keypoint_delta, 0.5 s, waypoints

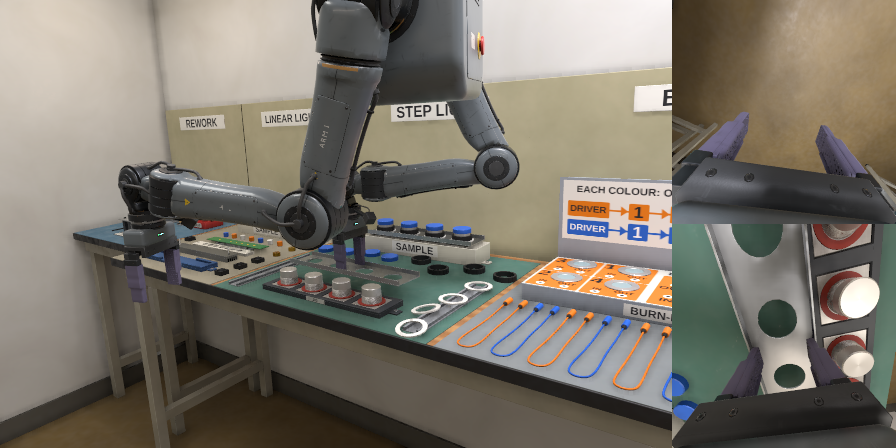R 14 390 1312, 0 100 0, -68 0 -73, 62. L -372 318 988, 0 100 0, -35 0 -94, 94. Base. Camera 450, -1 21 98, 100 6 0

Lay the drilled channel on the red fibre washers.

R447478433502500506500500496 L500500500 B500500500
